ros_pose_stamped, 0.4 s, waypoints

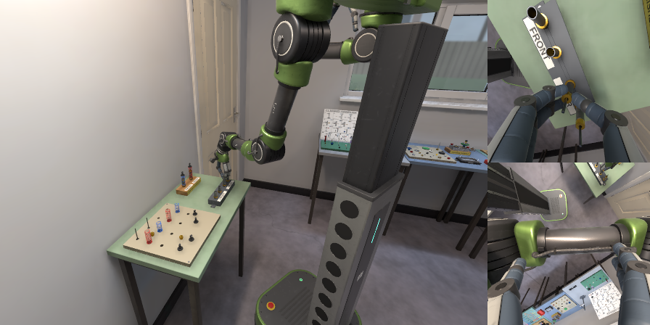R 249 -232 1642, 0 0 -100, 100 0 0, 126, tips 0 -75 146, 12 74 147, -12 74 147. L 570 153 918, -12 -1 -99, 99 9 -12, 4, tips 0 12 145, 12 -10 147, -12 -10 147. Base. Camera -365 775 1537, 70 -57 -43, -63 -78 2
right_pose: {position: {x: 0.2495, y: -0.2320, z: 1.6419}, orientation: {x: -0.707, y: -0.707, z: 0.001, w: 0.001}}
right_gripper: {position: 0.1261}
right_thumb: {thumb_x: 0.0000, thumb_y: -0.0748, thumb_z: 0.1456}
right_index: {index_x: 0.0115, index_y: 0.0736, index_z: 0.1467}
right_middle: {middle_x: -0.0115, middle_y: 0.0736, middle_z: 0.1467}
left_pose: {position: {x: 0.5704, y: 0.1529, z: 0.9181}, orientation: {x: -0.673, y: -0.737, z: 0.042, w: 0.040}}
left_gripper: {position: 0.0043}
left_thumb: {thumb_x: 0.0000, thumb_y: 0.0116, thumb_z: 0.1445}
left_index: {index_x: 0.0115, index_y: -0.0099, index_z: 0.1465}
left_middle: {middle_x: -0.0115, middle_y: -0.0099, middle_z: 0.1467}
base: {forward: 0.0000, left: 0.0000, turn_left: 0.000}

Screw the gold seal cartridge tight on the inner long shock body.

right_pose: {position: {x: 0.2494, y: -0.2322, z: 1.6419}, orientation: {x: -0.707, y: -0.707, z: 0.001, w: 0.001}}
left_pose: {position: {x: 0.5706, y: 0.1536, z: 0.9184}, orientation: {x: -0.690, y: -0.721, z: 0.040, w: 0.040}}
left_gripper: {position: 0.0000}
left_thumb: {thumb_x: 0.0000, thumb_y: 0.0071, thumb_z: 0.1430}
left_index: {index_x: 0.0115, index_y: -0.0054, index_z: 0.1450}
left_middle: {middle_x: -0.0115, middle_y: -0.0049, middle_z: 0.1447}
base: {forward: 0.0000, left: -0.0001, turn_left: 0.000}
